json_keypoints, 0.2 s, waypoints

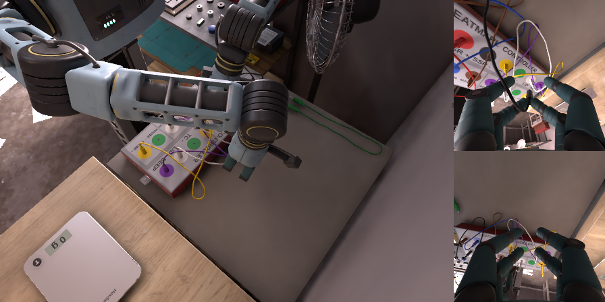R 565 -89 186, -20 7 -98, 17 -98 -10, 20, tips 19 -18 131, 19 18 131, -19 17 131, -19 -17 131. L 427 -40 166, -10 -38 -92, 68 -70 21, 44, tips 19 30 131, 19 -30 132, -19 -8 126, -19 9 126. Base. Camera 745 -327 751, -34 35 -87, 77 64 -4
{"right": {"points": [588.4, -97.4, 303.7, 561.6, -69.9, 188.2, 568.3, -109.0, 184.3], "thumb": [18.6, -17.9, 131.0], "index": [18.6, 18.1, 131.0], "middle": [-18.6, 16.7, 130.7], "ring": [-18.6, -16.9, 130.9]}, "left": {"points": [438.8, 5.8, 275.9, 448.4, -62.1, 172.4, 405.1, -17.6, 158.7], "thumb": [18.7, 29.8, 131.1], "index": [18.6, -30.0, 131.6], "middle": [-18.6, -8.2, 126.2], "ring": [-18.6, 8.6, 126.4]}, "base": [0.0, 0.0, 0.000]}

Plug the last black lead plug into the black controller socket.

{"right": {"points": [602.7, -122.3, 291.6, 561.6, -62.8, 193.9, 548.9, -97.6, 185.5], "thumb": [18.6, -17.4, 131.1], "index": [18.6, 17.9, 131.0], "middle": [-18.6, 16.2, 130.8], "ring": [-18.6, -16.7, 131.1]}, "left": {"points": [406.8, 10.5, 309.4, 419.2, -28.6, 192.3, 390.5, 27.6, 187.6], "thumb": [18.7, 29.6, 131.1], "index": [18.6, -29.7, 131.5], "middle": [-18.6, 8.4, 116.4], "ring": [-18.6, -7.9, 116.7]}, "base": [0.0, 0.1, 0.001]}
